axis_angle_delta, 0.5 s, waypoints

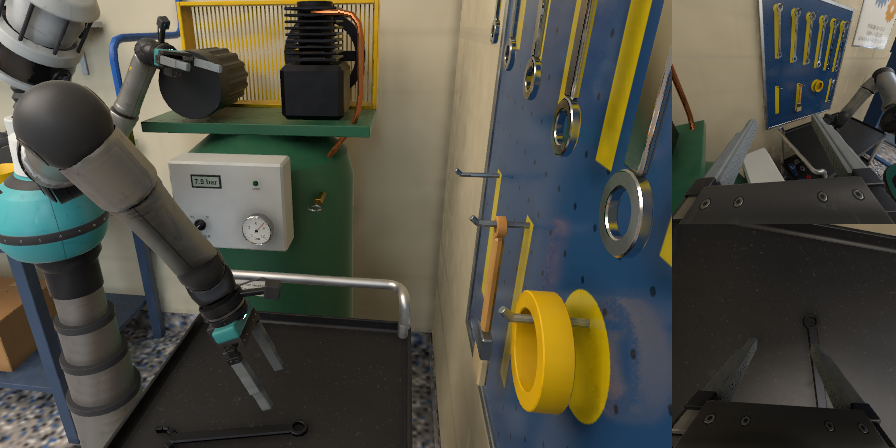R 201 -469 899, 29 -27 -92, -67 -74 1, 78. L 372 105 1341, 24 -96 -12, -96 -25 12, 80. Camera -61 -1003 1434, 55 73 -40, 80 -60 -1

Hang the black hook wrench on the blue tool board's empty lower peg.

right position: -3.4 -2.5 -3.1; rotation: 0.00 0.00 1.00 11.1; gripper: 4.1
left position: 0.0 0.0 0.0
